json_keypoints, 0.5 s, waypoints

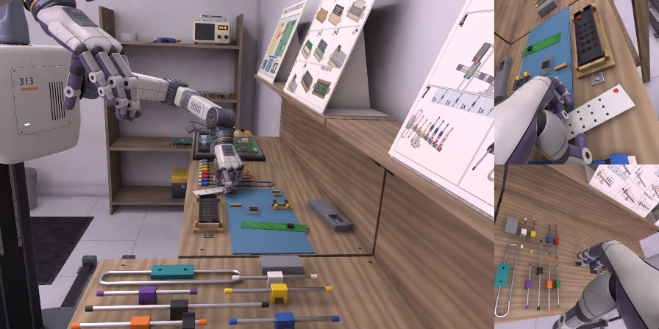R 542 -265 1115, 0 0 -100, 100 0 0, 96, tips 15 -12 123, 21 106 124, 4 106 125, -13 107 122, -28 104 102. L 474 303 787, -8 -1 -100, -71 70 5, 30, tips 16 -16 107, 16 -78 108, 6 -43 74, -10 -40 66, -21 -39 60. Base. Camera 960 -731 1210, -35 89 -28, 92 38 5
{"right": {"points": [542.5, -265.4, 1234.5, 484.5, -265.4, 1114.6, 600.5, -265.4, 1114.5], "thumb": [14.9, -12.0, 123.1], "index": [21.1, 105.6, 124.2], "middle": [3.9, 106.3, 125.3], "ring": [-12.5, 106.7, 121.6], "little": [-28.1, 104.4, 102.2]}, "left": {"points": [483.5, 304.5, 906.6, 456.3, 320.6, 788.2, 491.9, 285.7, 785.8], "thumb": [15.6, -15.9, 106.9], "index": [16.2, -78.3, 107.7], "middle": [6.4, -43.4, 74.3], "ring": [-9.5, -40.0, 66.0], "little": [-21.4, -39.2, 59.7]}, "base": [0.0, 0.0, 0.000]}

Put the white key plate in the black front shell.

{"right": {"points": [542.3, -265.5, 1234.6, 484.3, -265.5, 1114.6, 600.3, -265.5, 1114.6]}, "left": {"points": [483.6, 303.6, 900.5, 457.8, 319.2, 782.2, 490.2, 287.4, 779.7], "thumb": [16.6, -19.9, 105.9], "index": [16.2, -73.1, 107.4], "middle": [6.4, -43.4, 74.4], "ring": [-9.6, -39.9, 65.9], "little": [-21.2, -39.7, 59.3]}}
